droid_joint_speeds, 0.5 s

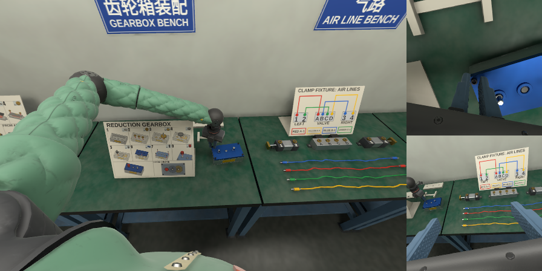R joints -14 46 68 135 -82 92 -10, 421 -583 1372, 77 40 -50, 46 -89 1, 110. L joints 79 38 -108 103 -105 68 63, 707 130 886, 0 0 -100, -12 -99 0, 15. Torso joints 840. Base. Head 16 47. Camera 137 19 1598, 65 19 -74, 28 -96 0

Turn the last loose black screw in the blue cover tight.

[0.00, 0.00, 0.00, 0.00, 0.00, 0.00, 0.00, 0.00, 0.00, 0.00, 0.00, 0.00, 0.00, 0.00, 0.00, 1.00, 0.000, 0.000, 0.000, 0.000, 0.00, 0.00]
